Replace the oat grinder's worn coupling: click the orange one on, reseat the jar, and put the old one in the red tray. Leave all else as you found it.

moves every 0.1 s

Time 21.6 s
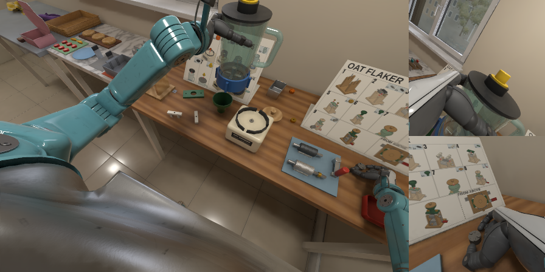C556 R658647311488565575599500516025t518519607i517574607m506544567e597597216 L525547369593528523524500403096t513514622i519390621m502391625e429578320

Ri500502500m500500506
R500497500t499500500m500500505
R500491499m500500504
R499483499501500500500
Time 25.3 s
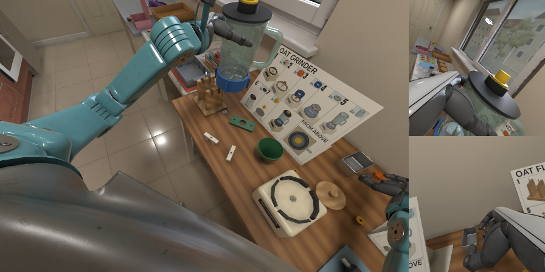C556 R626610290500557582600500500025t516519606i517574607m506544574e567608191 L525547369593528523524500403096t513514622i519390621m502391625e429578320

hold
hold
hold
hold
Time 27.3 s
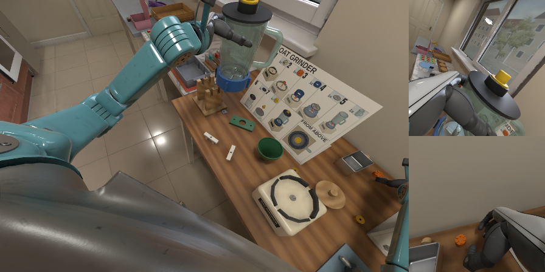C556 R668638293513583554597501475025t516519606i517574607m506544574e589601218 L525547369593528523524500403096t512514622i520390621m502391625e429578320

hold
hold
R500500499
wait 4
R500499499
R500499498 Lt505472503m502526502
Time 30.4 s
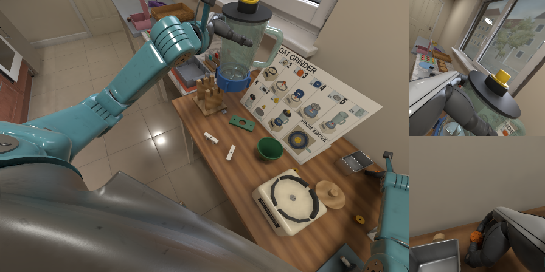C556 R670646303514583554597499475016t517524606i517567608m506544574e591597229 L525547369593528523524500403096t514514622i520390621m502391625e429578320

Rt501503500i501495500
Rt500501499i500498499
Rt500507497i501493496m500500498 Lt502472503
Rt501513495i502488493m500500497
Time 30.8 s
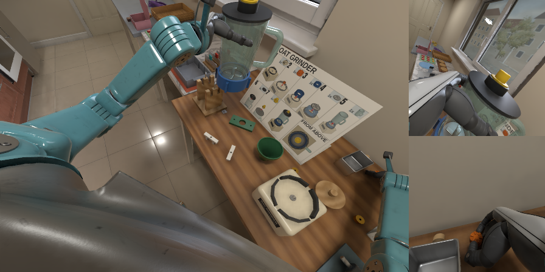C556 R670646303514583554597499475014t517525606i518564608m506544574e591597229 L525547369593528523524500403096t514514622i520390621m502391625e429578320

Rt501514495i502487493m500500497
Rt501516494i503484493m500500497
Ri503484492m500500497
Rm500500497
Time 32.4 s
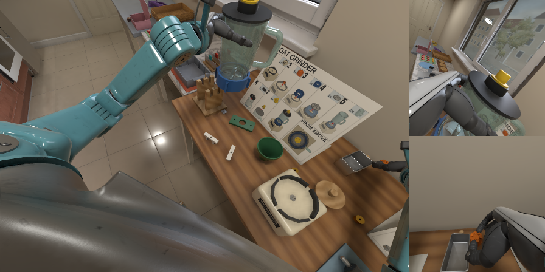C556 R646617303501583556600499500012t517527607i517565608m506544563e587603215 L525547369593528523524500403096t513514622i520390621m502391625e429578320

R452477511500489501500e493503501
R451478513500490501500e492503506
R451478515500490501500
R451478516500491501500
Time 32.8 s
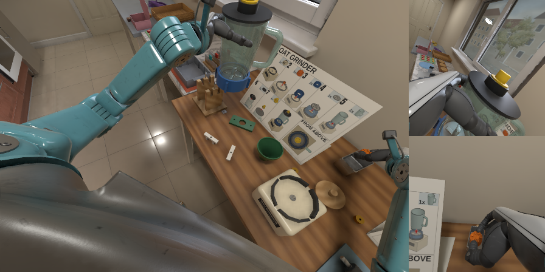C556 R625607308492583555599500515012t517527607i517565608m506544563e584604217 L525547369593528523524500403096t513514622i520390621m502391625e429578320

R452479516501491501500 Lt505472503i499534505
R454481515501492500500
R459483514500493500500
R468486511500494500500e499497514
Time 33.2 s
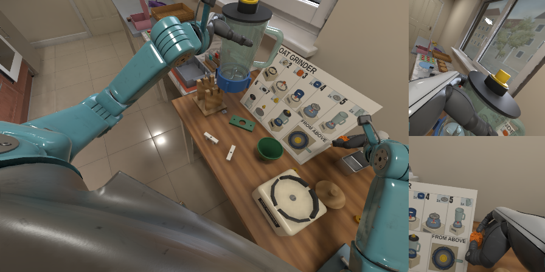C556 R605599315486583554596499526012t517527607i517565608m506544563e579604224 L525547369593528523524500403096t514514622i519390621m502391625e429578320

R477491508500495501500e509495507
R487495504e511495502
R495497501
L499498499
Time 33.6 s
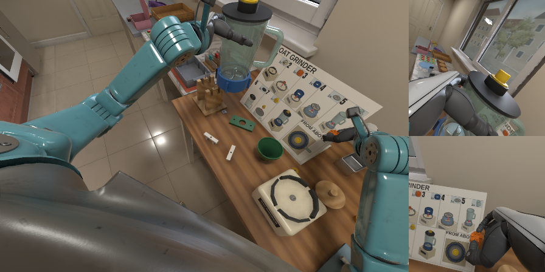C556 R598597317483583553595500531012t517527607i517565608m506544563e582603226 L525547369593528523524500403096t514514622i519390621m502391625e429578320

Lt502472503i501534505
hold
hold
B496501494
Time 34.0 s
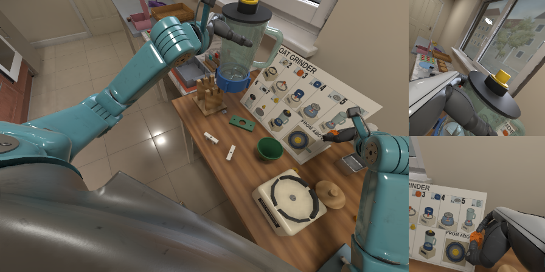C556 R598597317483583553595500531012t517527607i517565608m506544563e582603226 L525547369593528523524500403096t513514622i519390621m502391625e429578320

B489503482
R499499498 B480506468
B471508455
B464510444
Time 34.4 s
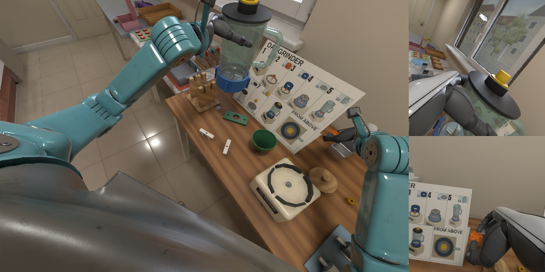C556 R598597317482583553595501531012t517527607i517565608m506544563e582603226 L525548369593528523524500403096t513514622i519390621m502391625e429578320

B460512436
B457513431
B456514429
B457513431
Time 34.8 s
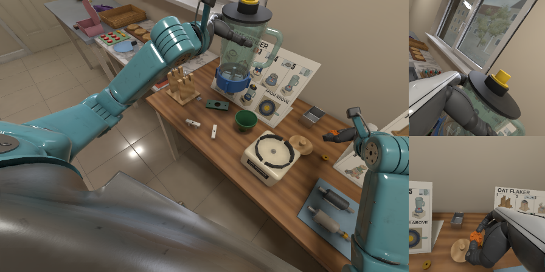C556 R598597317482583553595500531012t517527607i517565608m506544563e582603226 L525548369593528523524500403096t513514622i519390621m502391625e429578320

B460512435
B464511442
B470509451
B478507463
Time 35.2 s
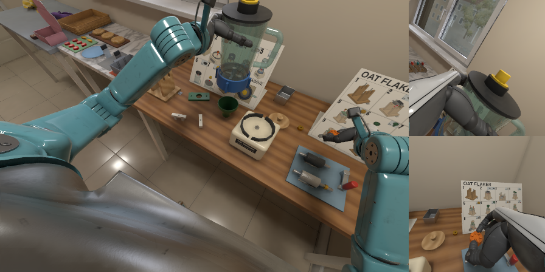C556 R598596317482583554595500531012t517527607i517565608m506544563e582603226 L525547369593528523524500403096t513514622i519390621m502391625e429578320

B486504477
B494501491
hold
hold
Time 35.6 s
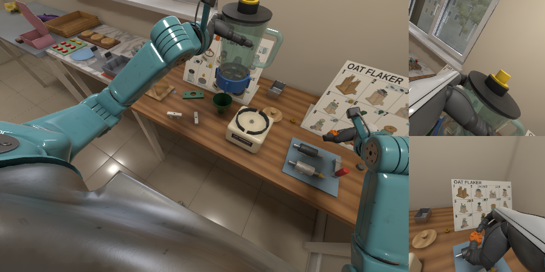C556 R598597317482583554595500531012t517527607i517565608m506544563e582603226 L525547369593528524524500403096t513514622i519390621m502391625e429578320

hold
hold
hold
hold
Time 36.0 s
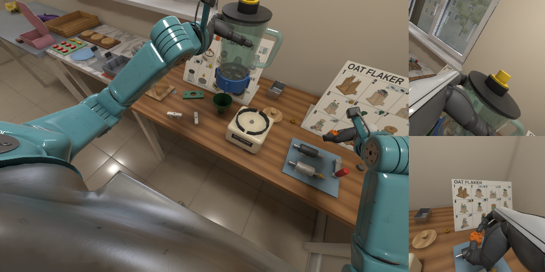C556 R598597317483583553595500531012t517527607i517565608m506544563e582603226 L525547369593528523524500403096t513514622i519390621m502391625e429578320

R495501503500498500500
R489502507500496500500
R481503512500494500500
R474504517500491500500e502497508
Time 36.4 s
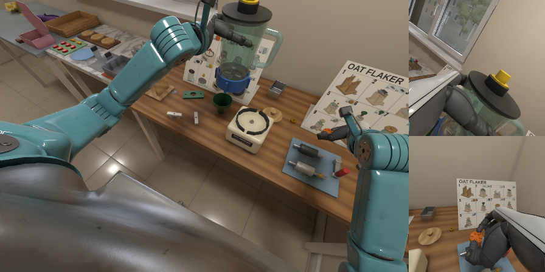C556 R595597319480583553594500534012t517527607i517565608m506544563e580603228 L525547369593528523524500403096t513514622i519390621m502391625e429578320

R467505522500489500500e506494510
R463507525501487500500e502494513
R459507526501486500500e504492515
R459507527500486500500e503491518
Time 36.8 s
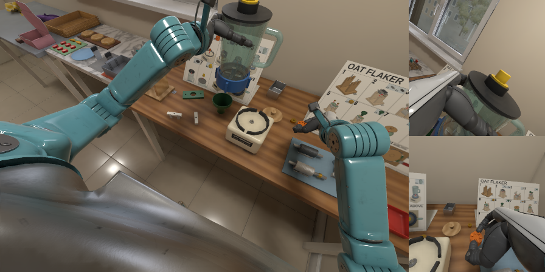C556 R578600331471583548585500552012t517527607i517565608m506544563e582600233 L525547369593528523524500403096t513514622i519390621m502391625e429578320

R459507527500486500500e504488520
R458507527500486500500e506486521
R459507527500486500500e510481523
R461508526501486501500e506482524
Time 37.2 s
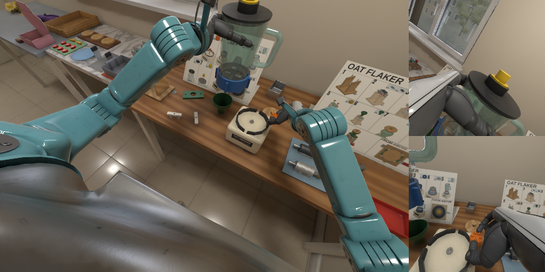C556 R560604343462583540573500568012t517527607i517565608m506544563e585594243 L525548369593528524524500403096t513514622i519390621m502391625e429578320

R467510522501488501500e497489519
R474512517500491501500
R484513510500494500500
R493512504
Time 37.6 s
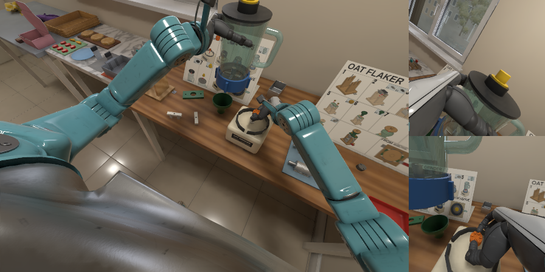C556 R549609350457583535563500578012t517527607i517565608m506544563e582590249 L525547369593528524524500403096t513514622i519390621m502391625e429578320

R498508500
hold
hold
hold
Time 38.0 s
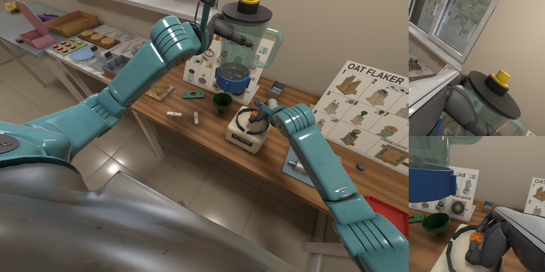C556 R548611350457583535562500578012t517527607i517565608m506544563e581591249 L525547369593528523524500403096t513514622i519390621m502391625e429578320

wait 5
R500499500
R500499501
hold
hold
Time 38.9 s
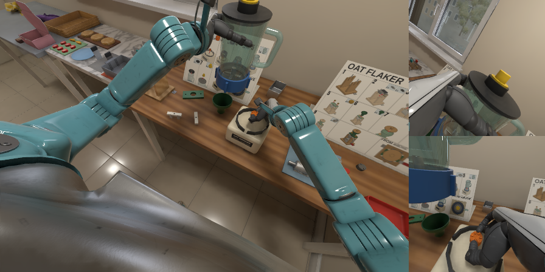C556 R548611351457583535562500578012t517527607i517565608m506544563e581591249 L525547369593528523524500403096t513514622i519390621m502391625e429578320

hold
R500505499
R500511499
R500514498
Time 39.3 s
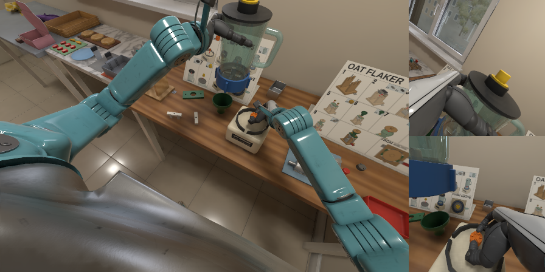C556 R548614351456583535562500578012t517527607i517565608m506544563e581592248 L525547369593528523524500403096t513514622i519390621m502391625e429578320

R500512499
R500509499
R500507499
R501507500
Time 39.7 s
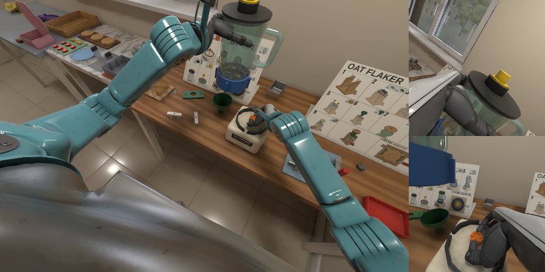C556 R548618351456583535562500578012t518527607i518564608m506544563e580593247 L525547369593528523524500403096t513514622i519390621m502391625e429578320

R501508500500500500500
R501509500
R501510500
R501512500t499516492m500501500
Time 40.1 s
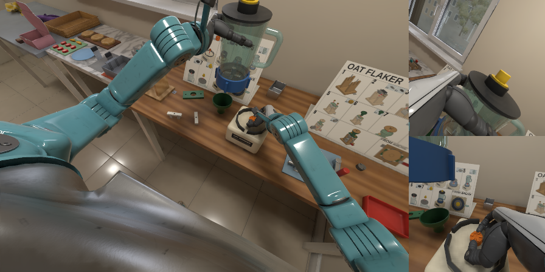C556 R548619351456582536562499578012t519527607i518564607m506544563e580593247 L525547369593528523524500403096t513514622i519390621m502391625e429578321

R501513500
R501513500t500516493
hold
hold
R500506500
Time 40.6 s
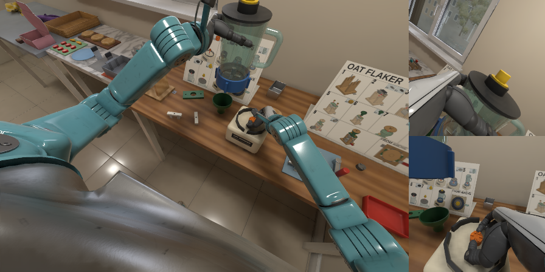C556 R548620351456582536562499578013t519527607i518564607m506545563e580594247 L525547369593528523524500403096t513514622i519390621m502391625e429578321

R500503500
R500499501
R500497501
R500496501
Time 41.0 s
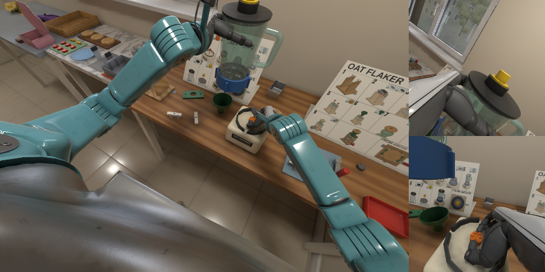C556 R548620350457583535562500578013t519527607i518564608m506545563e580594247 L525547369593528523524500403096t513514622i519390621m502391625e429578320

hold
hold
R500500499
hold
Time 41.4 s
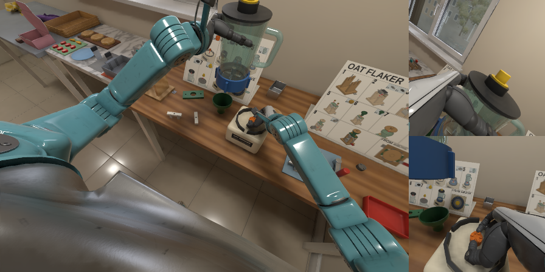C556 R548619350456583535562500578013t518527607i518564608m506545563e580594246 L525547369593528523524500403096t513514622i519390621m502391625e429578320

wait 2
Rt500510496i502490496
Rt500502499i500498499
Rt500499500i500501500
R500500500t500498500i500502500
Rt500497500i500502500
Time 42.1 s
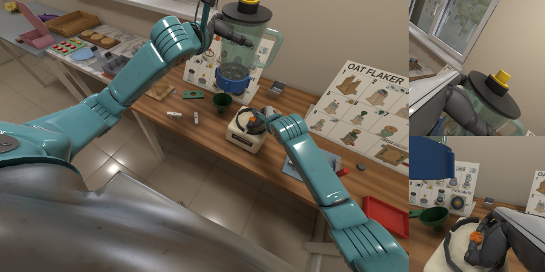C556 R548620350456583535562500578015t518525607i518566608m506545563e580594246 L525547369593528523524500403096t513514622i519390621m502391625e429578320

Rt500497500i500502500
Rt499494500i499506500m500499503
Rt498496499m500500506
Rt498499499m500500506
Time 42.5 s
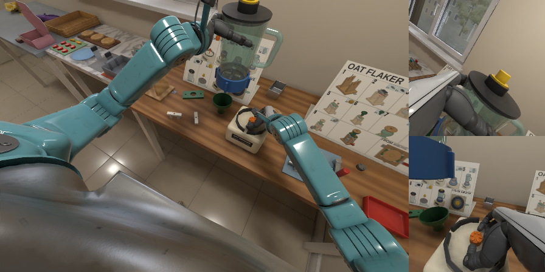C556 R548620350456583535562500578023t517520607i517572608m506544567e580594246 L525547369593528523524500403096t513514622i519390621m502391625e429578320

Rm500500506
R500496500t500502500m500499505 L501499498
R500489500i500500499m500499504 L505502495500501499500
R502480499 L511507489500502499500
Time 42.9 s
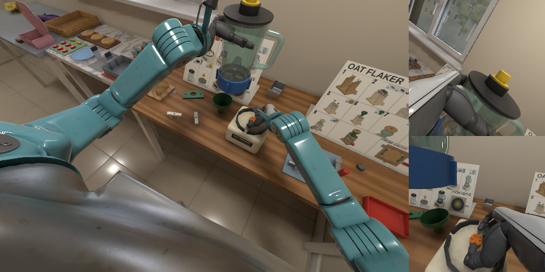C556 R548617350456583535562500578021t517522606i517572608m506543573e580593247 L526549368593527523524500403096t513514622i519390621m502391625e430579320

R508473496500501500500 L518512483500504498500
R520475491501503500500 L525517477500505498500
R535488483501505501500 L530521473500505498500e517518489
R545500477501507501500 L532523471499506497500e518518488
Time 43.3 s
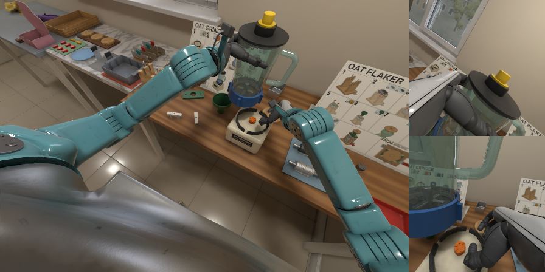C556 R559609345458582538567500574021t517522606i517572607m506543574e586592244 L538557358595525516517500401096t513514622i519390621m502391625e435585316

R549505476502507501500 L529523473499506497500e516517486
R550506476502507501500 L523523479500505498500e512516486
R550506476501507501500 L515522486e505513487
R549506476501507501500 L508522492500501499500e500510488
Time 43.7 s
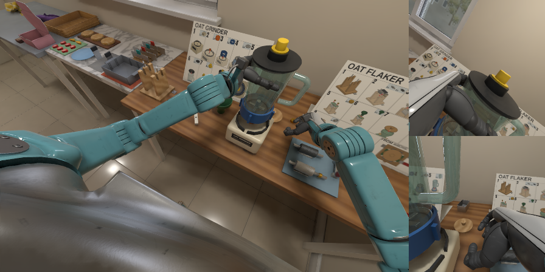C556 R581611335461581545574499567021t517522606i517572607m506543574e596594230 L547568350597523511511499401096t513514622i519390621m502391625e440592310

R549506477502508500500 L503517496
R550507476502508500500e519494468 L500513498
R549506476502508501500
R549506476501508501500
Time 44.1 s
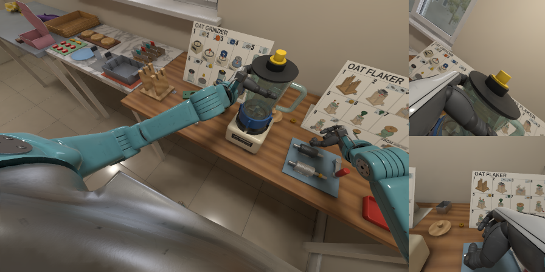C556 R602614326466579551582498558021t517522606i517572607m506543574e603591216 L547573349597523510511499401096t513514622i519390621m502391625e439594307

R549507476501508501500 L499497499
R549507475502509501500
R549508475502510501500
R549509475502511501500e508492477
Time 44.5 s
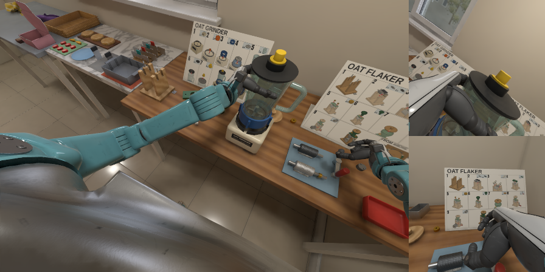C556 R624617315472577557589498546021t517522606i517572607m506543574e608588205 L547573349597523510511499401096t513514622i519390621m502391625e439594307

R548510475503512501500e506493480
R547510475503513501500
R545512475503515501500
R542514476504517501500
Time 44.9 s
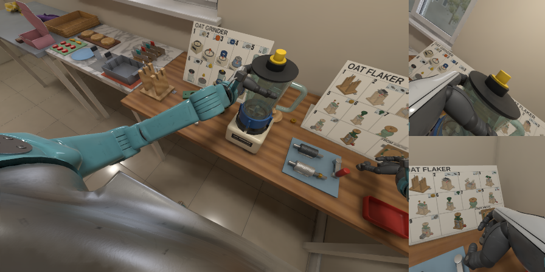C556 R644622305483574565596498527021t517522606i517572607m506543574e609586197 L547573349597523510511499401096t513514622i519390621m502391625e439594307

R537516478504518501500
R531518481503518501500
R525521487503516502500
R518522494502512501500
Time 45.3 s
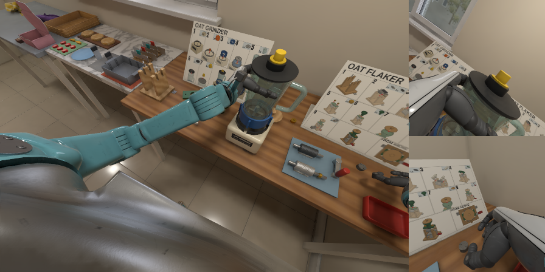C556 R657630298497570571600500503021t517522606i517572607m506543574e603592197 L547573349597523510511499401096t513514622i519390621m502391625e439594307

R509519501501506500500
R502514504
R499507503
hold
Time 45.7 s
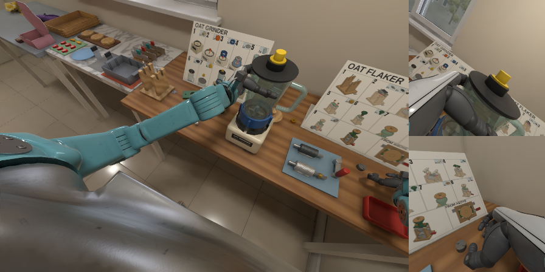C556 R659635299500570572600500500021t517522606i517572607m506543574e600595201 L547573349597523510511499401096t513514622i519390621m502391625e439594307

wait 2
Ri500500501
Rt501496507i499505509
Rt501486515i498517516
Rt501474516i499527514
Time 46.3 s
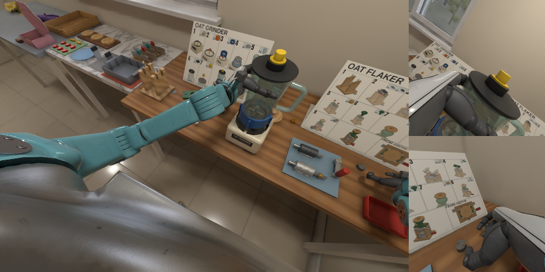C556 R659635299500570572600500500037t518513618i515586622m506543574e599595201 L547573349597523510511499401096t513514622i519390621m502391625e439594307

Rt501472509i500522507
Rt498482502
Rt497492499i500505499
Rt497497499i500503499
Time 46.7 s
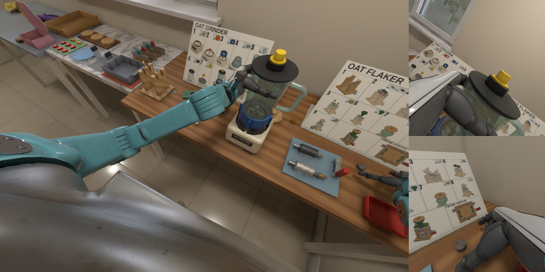C556 R659635299500570572600500500070t516489624i515604624m506543574e599595201 L547573349597523510511499401096t513514622i519390621m502391625e439594307

Rt499498499
hold
hold
hold
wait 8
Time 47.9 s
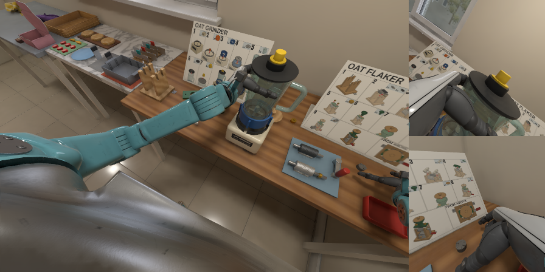C556 R659635299500570572600500500072t515488623i515605624m506543574e599595201 L547573349597523510511499401096t513514622i519390621m502391625e439594307

Rt500505501i500495501 L500500499
Rt500513502i500489502 L501502498
Rt500517501i500485501 L500503498
Rt500514500i500487500 L500503499
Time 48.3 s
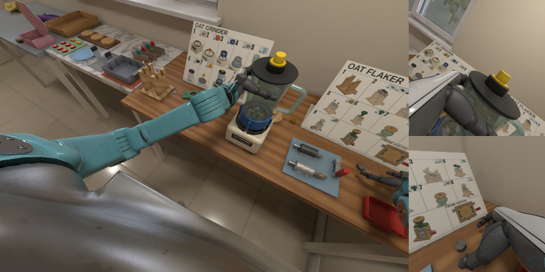C556 R659635299500570572600500500050t516502624i515591625m506543574e599595201 L547574349597523510511499401096t513514622i519390621m502391625e440595306

Rt500512500i500489500 L499503500
Rt499508500i500488500 L499503500
Rt500509500i500495500 L499503500
Rt500505500i500495500 L499503499
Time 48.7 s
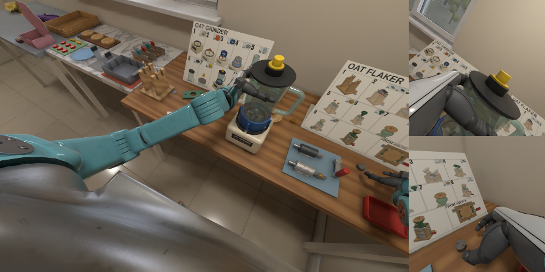C556 R659635299500570572600500500033t515514624i515580625m506543574e599595201 L547577349597523510511499401096t513514622i519390621m502391625e439596305

Rt500504500i500496500 L498503499
Rt500503500 L498504499
Rt500505499i500494499 L498505500
Rt500501500i500499500 L498504500
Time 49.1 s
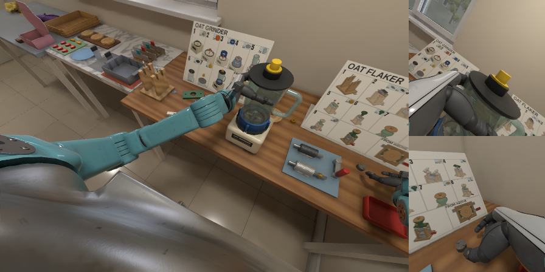C556 R659635299500570572600500500025t515518624i515574625m506543574e599595201 L547579349597523510511499401096t513514622i519390621m502391625e438597303

Ri500501500
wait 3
L500500499
hold
hold
R500502503
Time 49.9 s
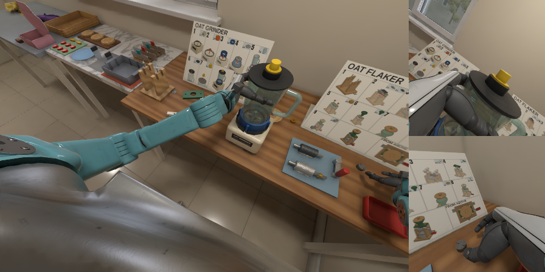C556 R659635300500570572600500500028t515517624i515576625m506543574e599595201 L547580349597523510511500401096t515514622i520390621m503391625e438597303

R499506507
R499509512
R499511514
R499512514501501500500e497502517
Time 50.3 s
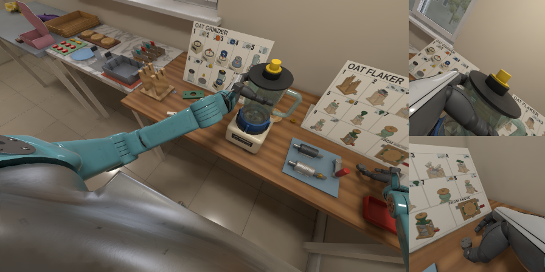C556 R659639305500570572600500500028t515517624i515576625m506543574e598597206 L547580349597523510511500401096t515514622i520390621m503391625e438597303

R499512513
R500510511
R500508508
R500504504
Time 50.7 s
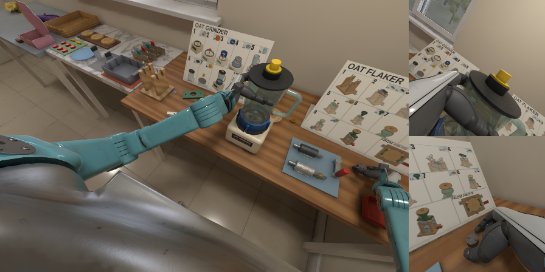C556 R658644309500569572600500500028t515517624i515576625m506543574e597597213 L547580349597523510511500401096t515514622i521390621m503391625e438597303

hold
hold
hold
L500498500
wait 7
Rt500503500i500497500 L500500500500500500500t499481503i499524505m502519502
Rt500505500i500495500 Lt500494501i500507502m501505501
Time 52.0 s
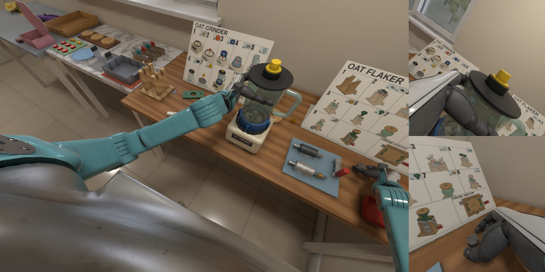C556 R658643309500569572600500500026t515519624i515575625m506543574e597597213 L547580349597523510511500401096t514514622i520389621m503391625e438597303

Lt500501500i500499500m500499500
Rt500504500i500496500 Lt500501500i500499499m500499499
Rt500504500i500496500 Lt500501500i500499499m500499499
Ri500496500 Lt501500500i500498498m500498498
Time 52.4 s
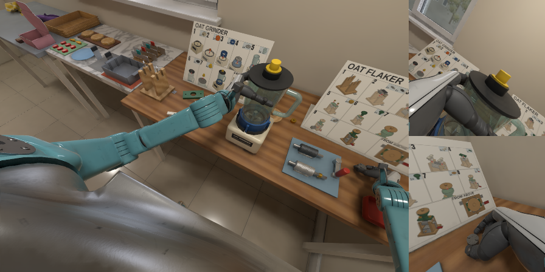C556 R659643309500569572600500500018t515524624i515569625m506543574e597597213 L547579349597523510511499401096t514519620i520387619m503388624e438597303

R500501500t500504500i500496500 Lt501502499i500493495m500495496
Rt500504500i500496500 Lt502510494i501487491m501490493
Rt500504500i500496500 Lt503515489i501486490m501487490
Rt500501500i500499500 Lt499514488m501486488
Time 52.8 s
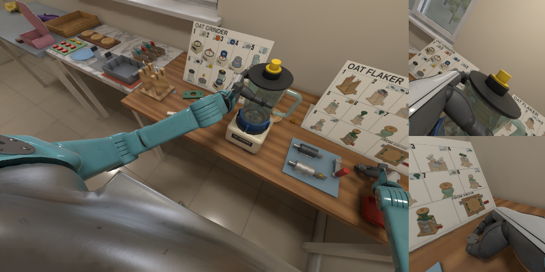C556 R658644309500569572600500500014t515526625i515567626m506543574e597597213 L547579349597523510511499401096t516531613i521373609m503376614e438597303

Rt500507498i501493498m500500499
Rt501513496i502487496m500500497 Lt499504496
Rt501516495i502484495 Lt501502498i500499499m500499499
Rm500500497
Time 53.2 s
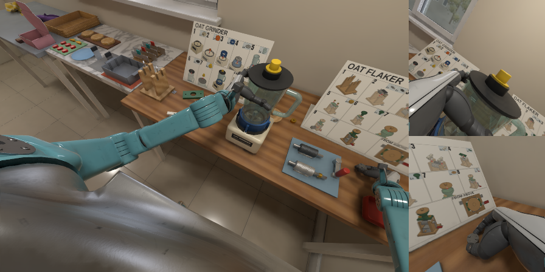C556 R658644309500569572600500500011t515528624i516565625m506543571e597597213 L547580349597523510511499401096t515537607i521371607m504369608e438597303

R500498500t501516496i502484495m500500497 L498500499t500500499
R500492500t501515496m500500497 L493500499
R499484499m500500497 L485500498
R498475495500501500500 L474498496
